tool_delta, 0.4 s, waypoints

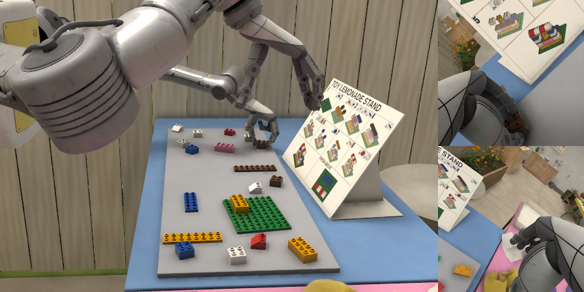R 101 187 760, 0 100 0, 100 0 8, 104, tips 9 -10 133, 25 112 135, 7 113 135, -11 113 131. L 155 503 1457, 0 100 0, -99 0 11, 27, tips 15 -30 133, 25 -73 135, 7 -73 135, -11 -44 70. Base. Camera 538, 1 34 94, 100 -2 0

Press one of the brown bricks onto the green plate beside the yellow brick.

R500500500500500500500 L514500487500500499484t503469487i498517495m499517493r500500496 B500500500
